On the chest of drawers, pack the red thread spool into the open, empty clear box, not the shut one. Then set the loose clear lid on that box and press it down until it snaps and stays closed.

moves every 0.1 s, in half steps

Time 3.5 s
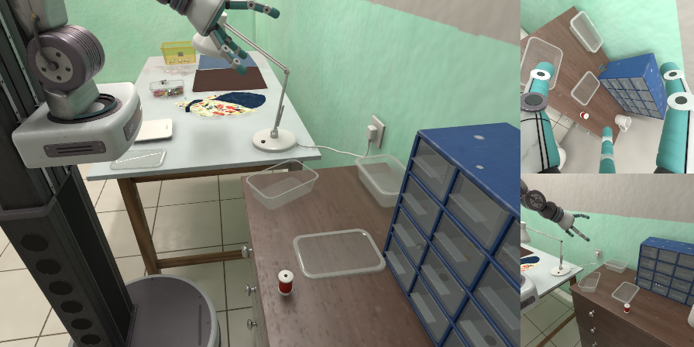C534 R493543412580560500533456416120t500431623i559534623m441534623e403472411

R501500498t500501500i499500500m501500500
R503508490501502503500t500512500i490494500m510494500
R505522478502508505500
R508542459501514510500t500511499i491495499m509495499
R511562442501518514500t500507499i491495499m509495499
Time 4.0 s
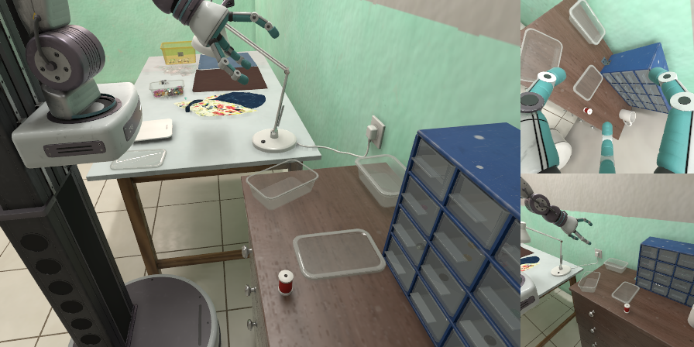C534 R494549406576564495529459414099t500444623i548528623m452528623e408472411

R513574430503522515500t500506500i490494500m510494500
R514578423505524516500t500505500i490494500m510494500
R513578421504524518500t500505500i495497500m505497500
R512580418504524518500t500506500i496498500m504498500
R511580417505524516500t500508500i497498500m503498500
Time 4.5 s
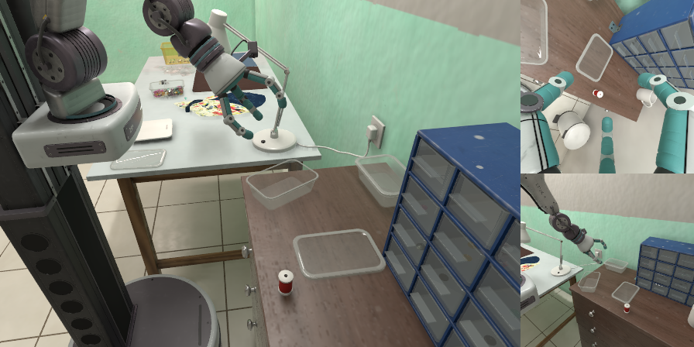C534 R497571387563576483516466407077t500453623i538522623m462522623e431477405

R510580419507522517500t500500501i494496500m506496500
R511580420507522517500t500511499i480489496m520489496
R511580420507520517500t500502500i499500500m501500500
R511580422508518515500t500503499
R511582424509518514500t500498500
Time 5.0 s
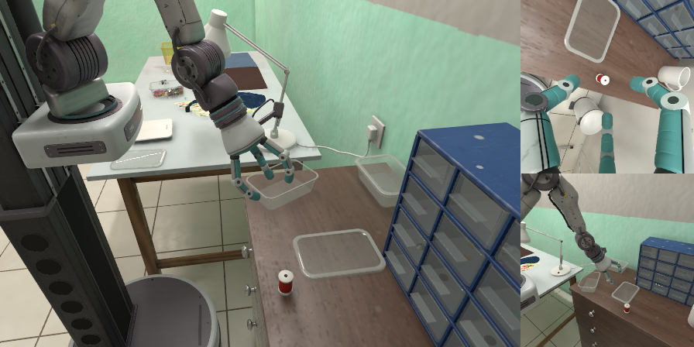C534 R500593367546586478503474404065t500459623i533519623m467519623e450491391

R514586428507516513500
R514588432507514513500
R516586441506512510500i501501500m499501500
R518586450505510507500
R515572465
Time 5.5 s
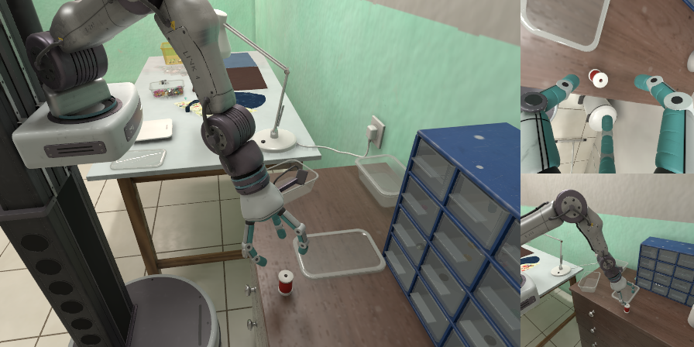C534 R505616352535591479494480402070t500458623i536521623m464521623e461511378

R510552481
R507528492
hold
R500500500500500500500
hold
Rt500501500i499499500m501499500
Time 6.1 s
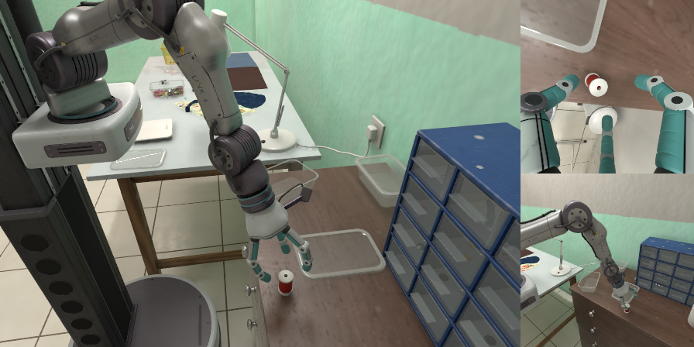C534 R507622350535591479494479402070t500458623i536521623m464521623e464519376

R500506500t500511500i491495500m509495500
R500518500t500504500i495497500m505497500
R500530500t500504500i496498500m504498500
R503540499t500505500i496498500m504498500
R500540500t500505499i495497499m505497499
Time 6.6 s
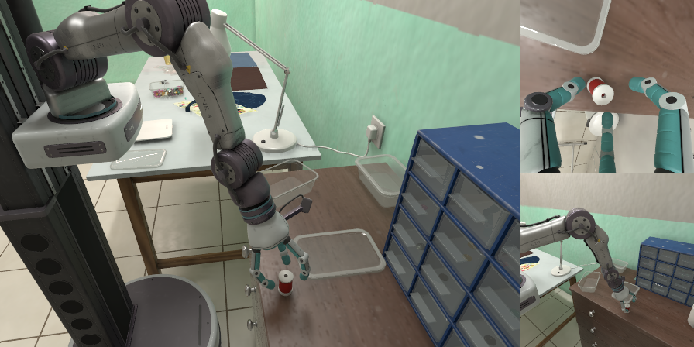C534 R507629350535591479494479402054t500466623i529517623m471517623e466524375

R500532500t500504500i496498500m504498500
R498526499t500503499i496497499m504497499
R500522500t500505499i493496498m507496498
R499514502t500500501i501500500m499500500
Rt500499501i502501501m498501501
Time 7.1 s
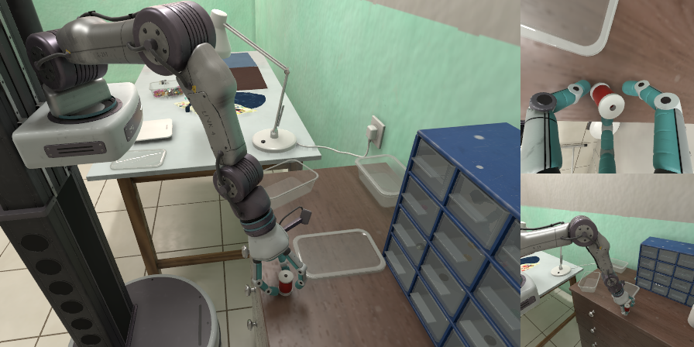C534 R507635350535591479494479402043t500471623i524514622m476514622e467530374

hold
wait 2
Rt500501500i499499500m501499500
Rt500512500i490494500m510494500
hold
Rt500512500i489494500m511494500
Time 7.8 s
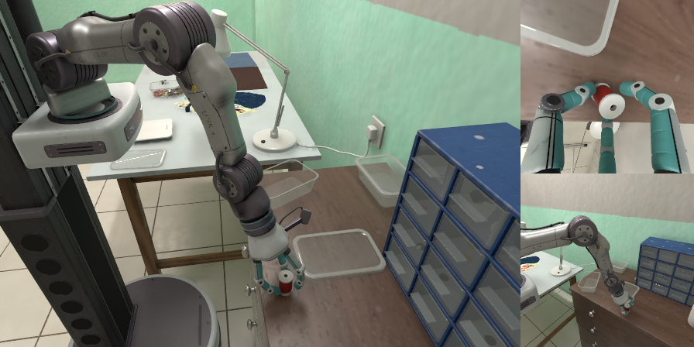C534 R507635350535591479494479402029t500480623i519511623m481511623e467530374

Rt500507500
Rt500505498i494497497m506497497
Rt500505500i495497500m505497500
Rt500503499i497498499m504498499
Rt500504498i496498498m505497498
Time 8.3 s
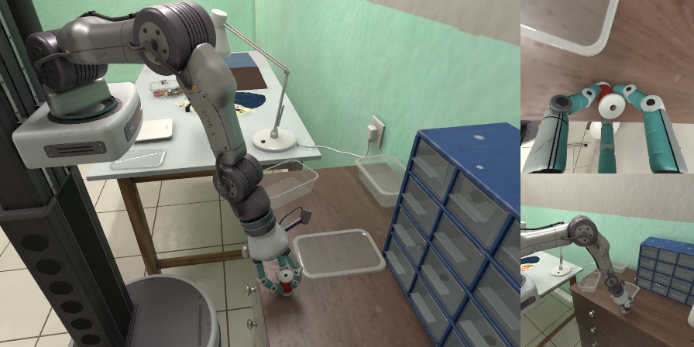C534 R507635350535591479494479402016t500486623i512507623m487507623e467530374

R498488499t500503498i496498497
R498472499t500505498i495497498m506496497
R500446500t500504499i497499500m505497498
R499422502
R500414521500496500500
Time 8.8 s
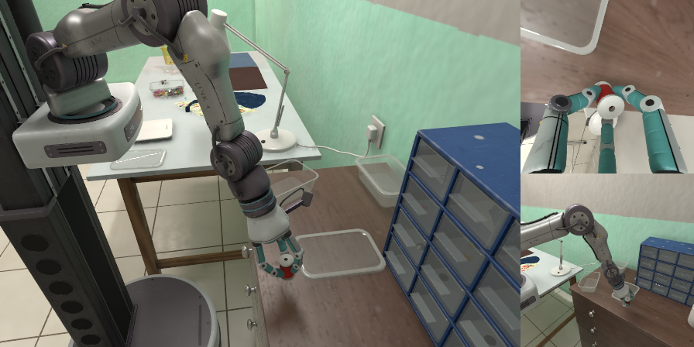C534 R507622350536591479494479402014t500486623i511506623m488507623e465521375

R501422548502490501500
R505448575501482503500t500505498i496498498m506496497
R507476592501478503500i495497498
R508494602503476504500m507496497
R510498608503474504500
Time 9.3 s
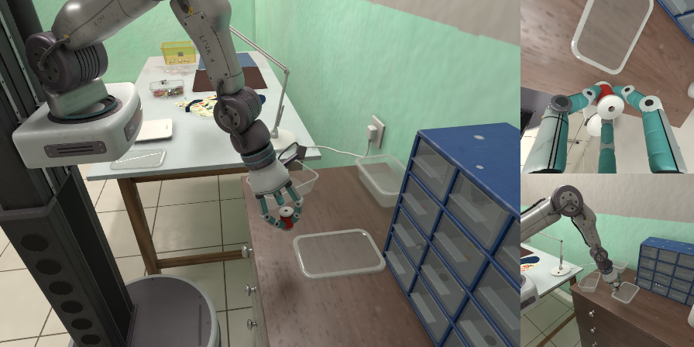C534 R508612372537592486513480403014t500486623i511506623m488507623e464508387

R509500609503472504500
R507500609503472504500t500506498
R507498609503472504500
R509498609501472503500
R507498609501472503500
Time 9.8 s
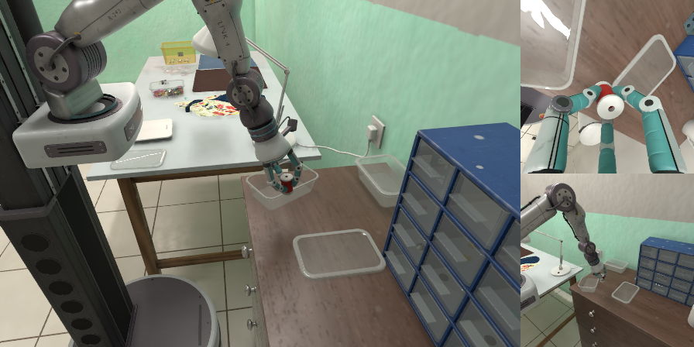C534 R510612401536593496538482409013t500486623i511506623m488507623e467506403

R506500610500472504500
R506506603500472504500
R506518594501476503500
R502528567502484501500
R500532534500492500500
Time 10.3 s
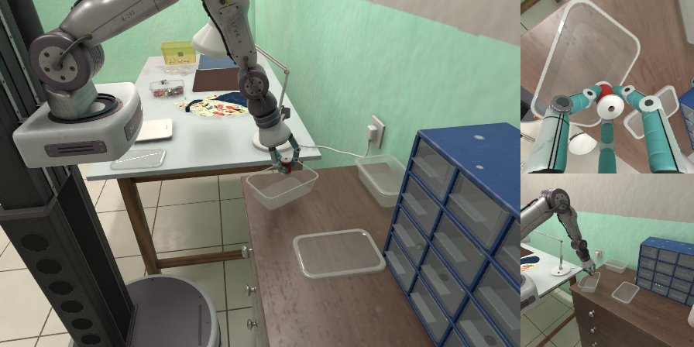C534 R512617423533594503556483419013t500486623i511506623m488507623e470510418

R499524511t500504498i496498498m505495497
Ri498499498m504496497
Rm504496497
R498500499500500500500m504496497
Rm504496498
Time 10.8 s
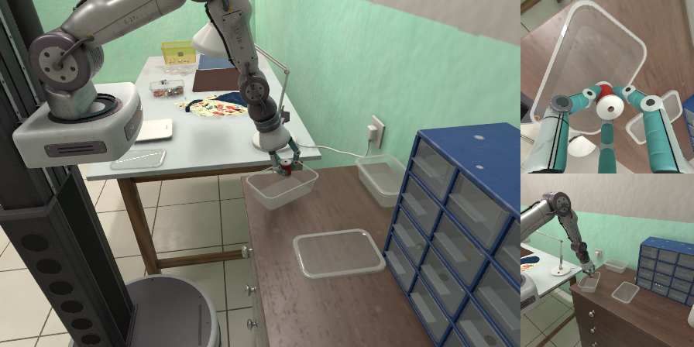C534 R512619424533594504557483419014t500486623i511506622m488507623e471513419

Rm504496498
Rm504496498
Rm505496498
R497496496i498499500m505496498
Rm505496498
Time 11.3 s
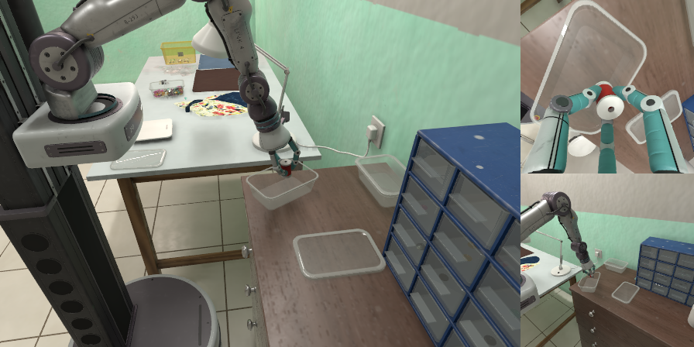C534 R512619424533594504557483419014t500486623i511506622m488507623e471512419

R497498496m505496497
Rm505496498
Rm505496497
R499502497m504496498
R499514497m505496497
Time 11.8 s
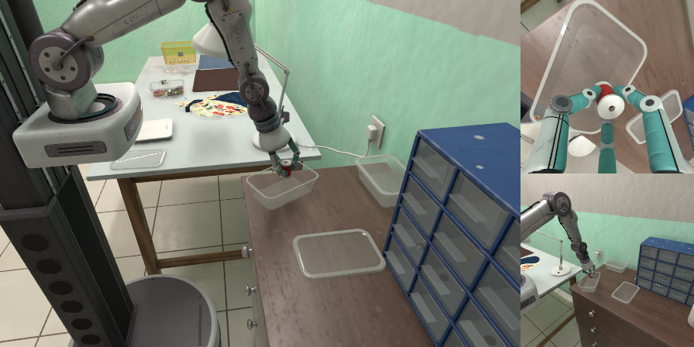C534 R512620423533594504557483419014t500486623i511507623m488507623e471513419

R499528497m505496497
R498542499m505496497
R498550499m504496498
R499546497m504496498
R499536497m504496498
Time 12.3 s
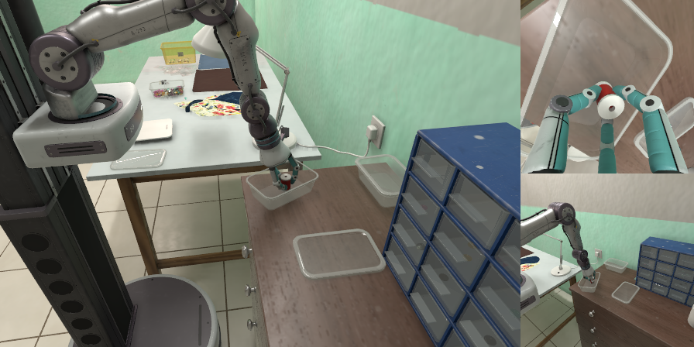C534 R512631423533594504557483419014t500486623i511506623m488507623e475522419

R499524497m505496497
R498516499m505496497
Rm505496497
Rm504496498
Rm504496498
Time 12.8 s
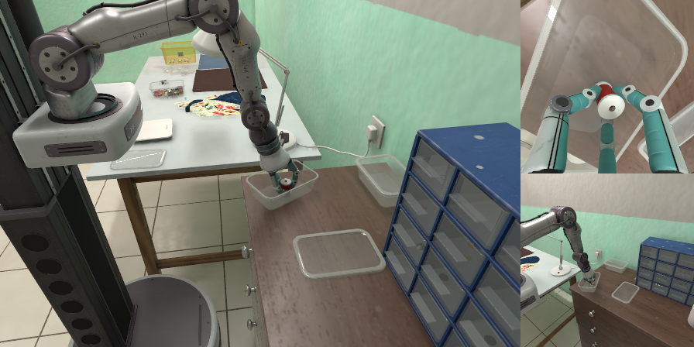C534 R512634424533594504557483419014t500486623i511507623m488507623e476526419

Rm504496498
Rt500503499m503497499
Rt500501500i499500500m501499500
R499498497t500499500i501501500m499501500
R499496497t500497500i503502500m497502500
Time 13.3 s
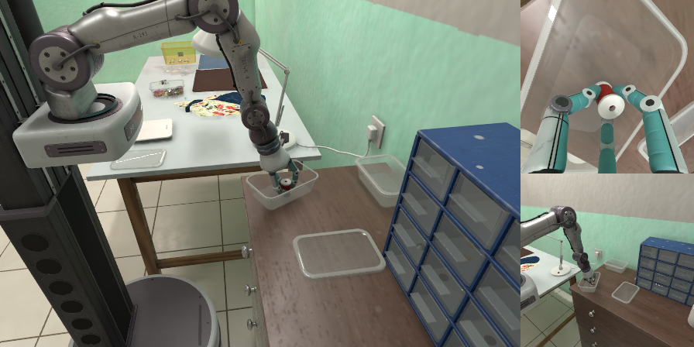C534 R512634423533594504557483419016t500485623i512507623m486508623e476526419

Rt500494500i505503500m495503500
R498496499t500485499i512507500m488507499
R498496499t500488500m490506500
R499496497m493504500
R499492497
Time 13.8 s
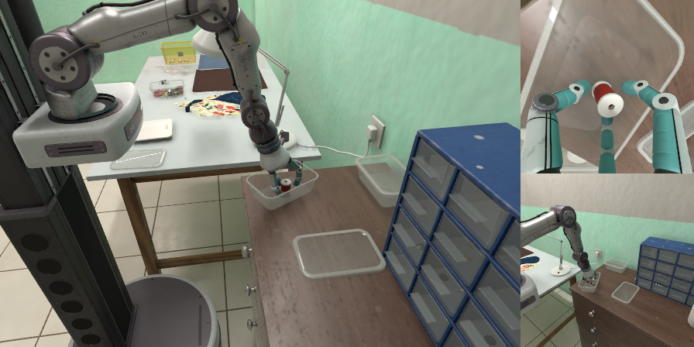C534 R512633423533594504557483419042t500472623i523513623m476514623e476525419

R499478497i502501500
R498458499
R497432496
R498416487499502502500
R496420461498504508500
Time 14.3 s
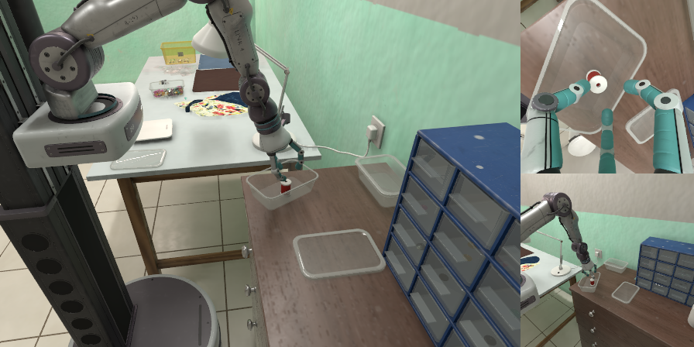C534 R512618422532595503556483419044t500471623i525514623m476514623e471513418

R495440434497508514500
R497472410497510519500
R495500395496512520500
R495512388498512521500
R495514388500512521500
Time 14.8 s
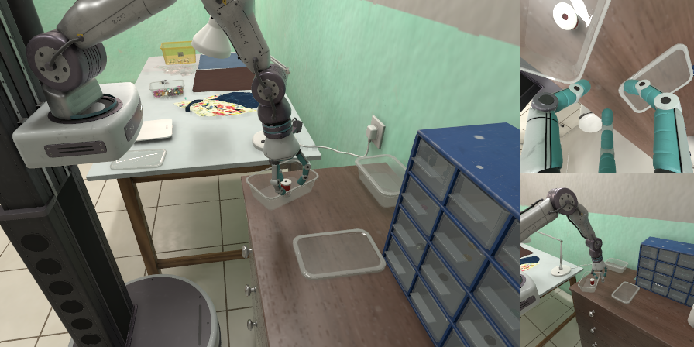C534 R511614397515599498550490414044t500471623i525514623m476514623e469510404

R494518390502512522500
R493526396503512520500
R494542415503510515500
R495554438503506511500
R497552467
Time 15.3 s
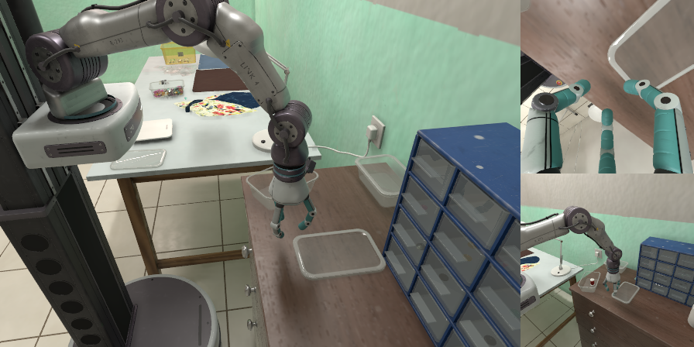C534 R509624375500600500544500410044t500471623i525514623m476514623e472524389

R497538489
R498518499
R497504501500500500500
hold
hold
R500500500
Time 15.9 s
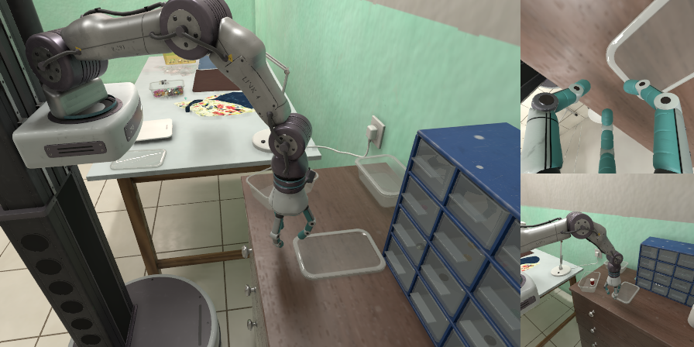C534 R509628375500600500544500410044t500471623i525514623m476514623e473529387

hold
Rt500495501i505503501m495503501
Rt500474502i523513502m477513502
Rt500447493i546527493m454527493
Rt500438479i553530481m447531481
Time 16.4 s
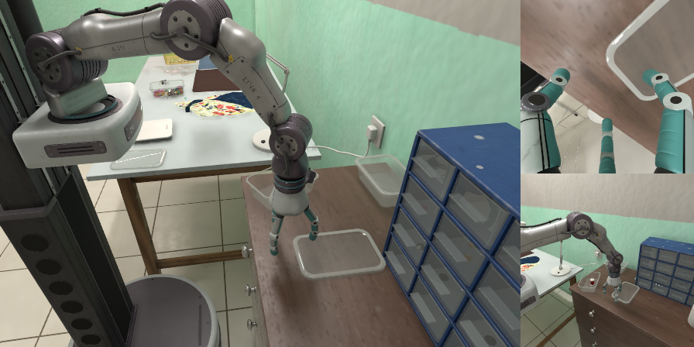C534 R509628375500600500544500410113t500435624i554531624m446531625e473529387

Rt500452473i543525475m457525475
Rt500475479i525514478m475514478
hold
hold
R498502499
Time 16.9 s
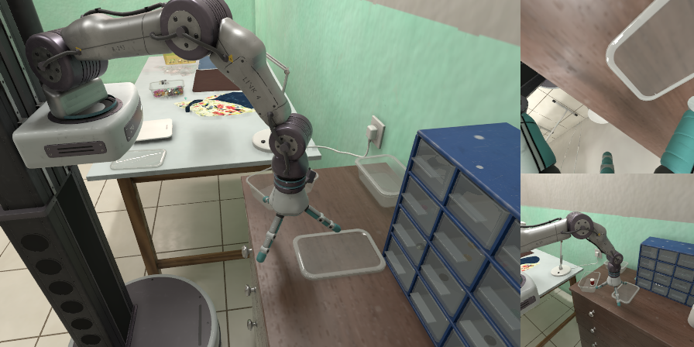C534 R509628375500600500544500410120t500400600i587550601m413550601e473529387

R497516501
R497534501
R497552501
R497560501
R500550500
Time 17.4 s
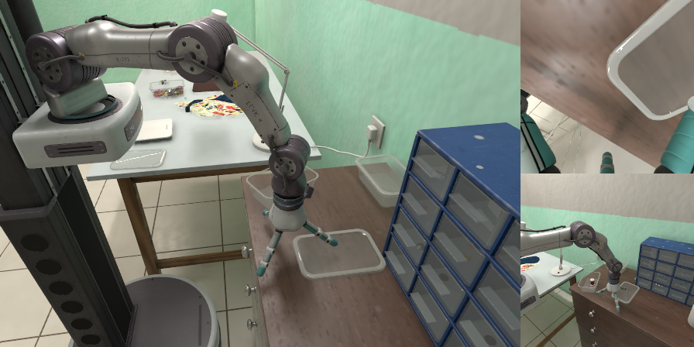C534 R509640375499600500544500410120t500399600i587550601m413550600e475538387

R497534501
R485516503
R470504504500502500500
R459500508i501501499
R455500508500502500500
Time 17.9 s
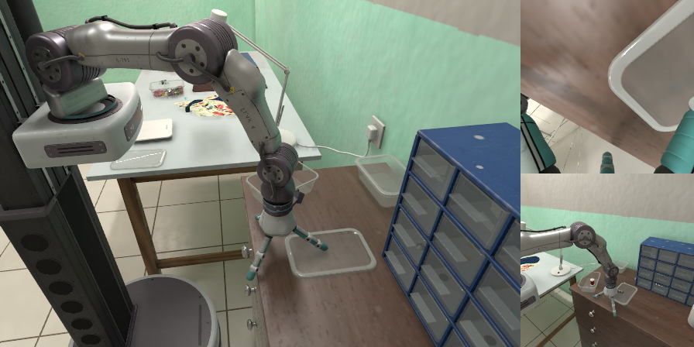C534 R503643376500600500543500410120t500399600i587550600m413550600e474538386

R459500508
R468498505i502501497
R483482502501502503500
R496466500501504503500i502501497
R511454497500514500500i501501498
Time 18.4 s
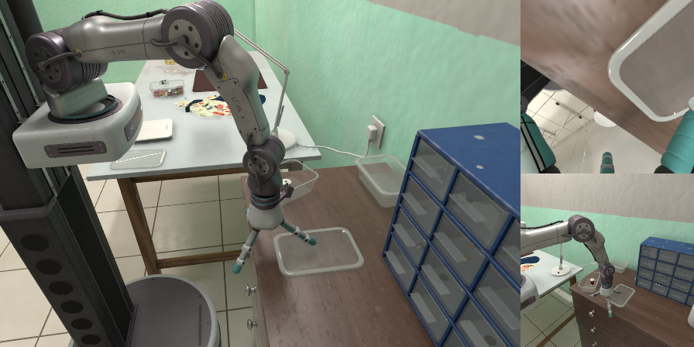C534 R498638377500600500540500408120t500399600i587550600m413550600e473532386

R522450496500524500500
R530462496500532500500i501500499
R533476493500536500500
R533488493500536500500
R532494495500536500500
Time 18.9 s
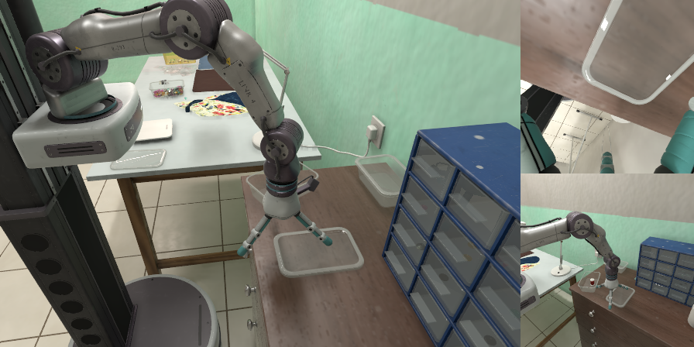C534 R507631376500600500510500401120t500399600i587550600m413550600e473529387

R531496494500536500500
R532496492500534500500
R533496493500534500500
R532496495500536500500
R530496496499534497500
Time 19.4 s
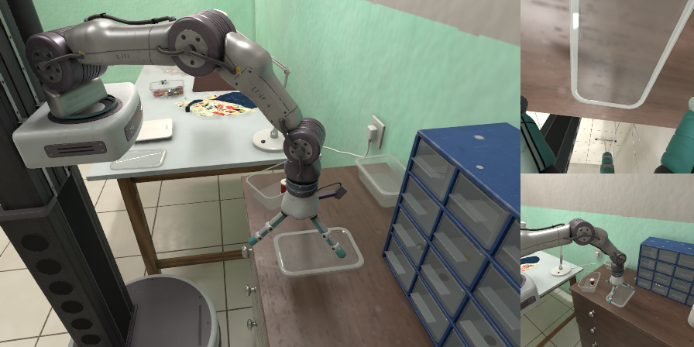C534 R516630374499600500477500403120t500399600i587550600m413550600e475535388

R526496494499530497500
R521496495500522500500
R513498498500516500500
R505498498
hold
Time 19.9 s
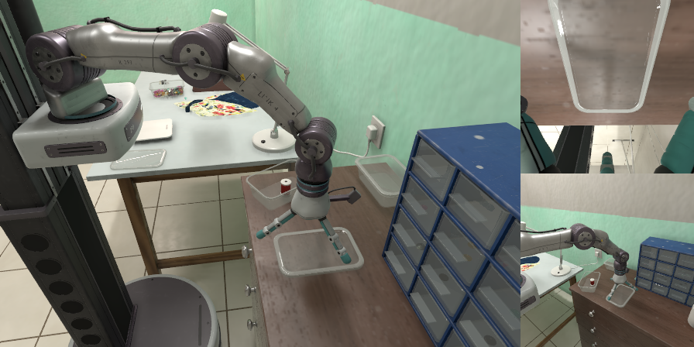C534 R520630374500600500462500407120t500399600i587550600m413550600e475540388

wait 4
R497500501
hold
hold
hold
R501514498t500506506i489494511m511494511
R501530498t500511509i489494511m511494511
R499540497t500510507i491495508m509495508
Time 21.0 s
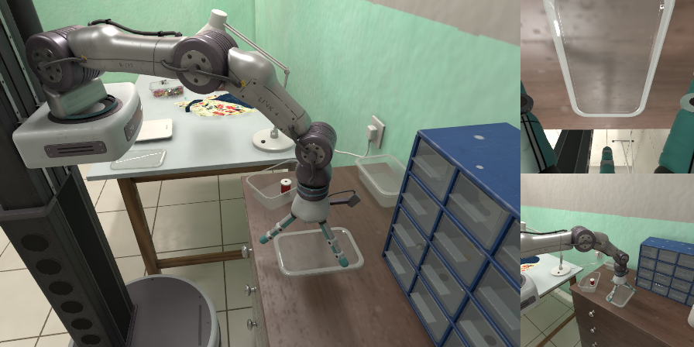C534 R520633374500600500463500407120t500407608i580546609m420546609e475544388

R499540497t500504501i498499501m502499501
R498532499i499499499m501499499
R498522499t500497495m500500498
R500510500t500498497i498499501m502499501
Rt500503502
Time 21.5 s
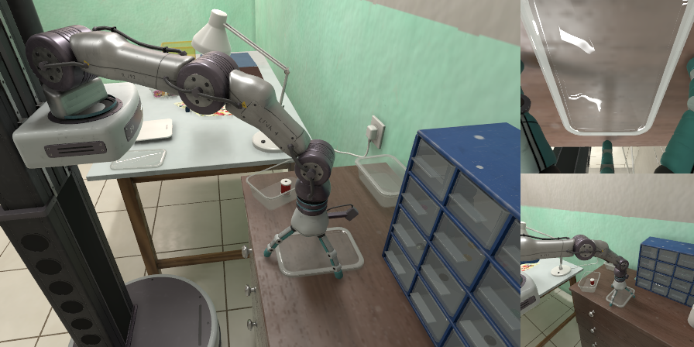C534 R521641373500600500463500407120t500411610i575543612m425543612e475552388

Rt500505504i498499502m503499502
Rt500501501i501500500m500500499
Rt500503502i496498503m504498503
Rt500511507i492496505m508496506
Rt500513509m511494509
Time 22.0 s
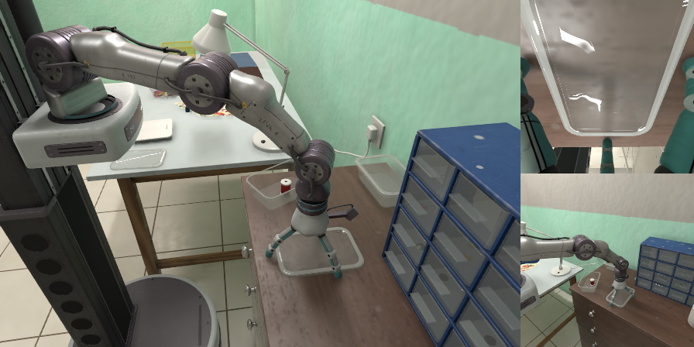C534 R521640373500600500463500407120t500417614i572541615m429541615e475552388

Rt500512508i491495507m511494508
Rt500510506i490494507m512493507
Rt500511505i490494506m514492505
Rt500501499i496498501m505497502
R498506499t500504501i492495503m508495504
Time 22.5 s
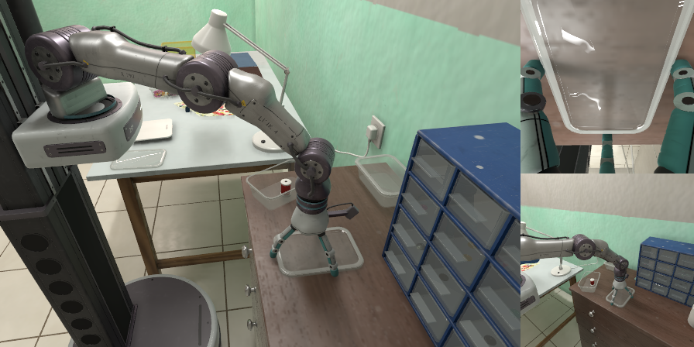C534 R520640374500600500463500407120t500424620i566538619m436537620e475551388

Rt500505501
Ri492495504
Ri492495504
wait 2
R498488499
R498470499
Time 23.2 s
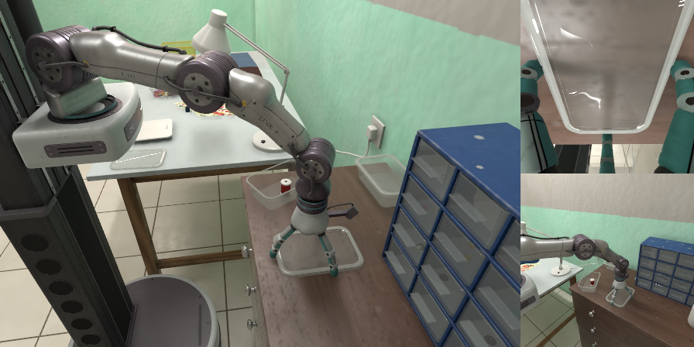C534 R520639374499600500463500407120t500424619i566538619m436537620e475550388

R498444499
R499424502t500506503i493494504m506496503
R496414512500498500500i493494504m505496502
R491420525500494500500i493494504
R483448552500488500500i493494504
